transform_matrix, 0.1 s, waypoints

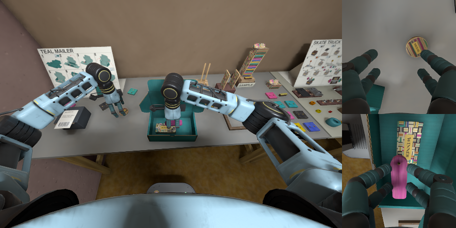R 415 -6 932, -1 -1 -100, 100 6 -1, 22, tips 19 -19 130, 19 19 130, -19 19 130, -19 -18 130. L 514 283 912, -2 -1 -100, 95 32 -2, 68, tips 19 42 131, 19 -42 131, -19 -42 131, -19 42 131. Base. Head 0 54. Camera 127 2 1405, 58 0 -81, 0 -100 0
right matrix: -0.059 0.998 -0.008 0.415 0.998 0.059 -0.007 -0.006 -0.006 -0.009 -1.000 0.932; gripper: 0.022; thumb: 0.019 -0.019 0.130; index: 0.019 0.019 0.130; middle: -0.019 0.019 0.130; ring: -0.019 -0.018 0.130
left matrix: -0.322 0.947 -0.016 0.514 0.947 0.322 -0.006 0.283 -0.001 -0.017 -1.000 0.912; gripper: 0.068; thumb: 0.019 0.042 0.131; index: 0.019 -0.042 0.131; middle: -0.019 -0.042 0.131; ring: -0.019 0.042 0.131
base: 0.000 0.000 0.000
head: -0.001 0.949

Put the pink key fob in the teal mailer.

right matrix: -0.064 0.998 0.002 0.433 0.998 0.064 0.002 0.026 0.002 0.002 -1.000 0.856; gripper: 0.007; thumb: 0.019 -0.010 0.128; index: 0.019 0.004 0.125; middle: -0.019 0.001 0.123; ring: -0.019 0.000 0.122
left matrix: -0.333 0.943 -0.004 0.554 0.943 0.333 0.002 0.299 0.003 -0.003 -1.000 0.906; gripper: 0.069; thumb: 0.019 0.043 0.131
head: -0.014 0.947
